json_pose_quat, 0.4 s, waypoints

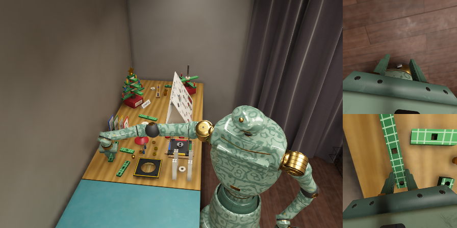R 355 -783 798, -21 -12 -97, -50 87 0, 28. L 24 339 338, -5 19 -98, 100 2 -4, 54. Base. Camera 1166 179 1954, -70 -43 -56, -52 85 0
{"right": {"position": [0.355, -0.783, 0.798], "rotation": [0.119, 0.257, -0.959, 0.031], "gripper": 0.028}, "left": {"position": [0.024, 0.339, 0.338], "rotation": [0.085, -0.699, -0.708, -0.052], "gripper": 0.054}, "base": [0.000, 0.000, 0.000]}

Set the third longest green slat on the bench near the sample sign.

{"right": {"position": [0.355, -0.782, 0.821], "gripper": 0.000}, "left": {"position": [0.024, 0.339, 0.339], "rotation": [0.084, -0.699, -0.708, -0.053]}}
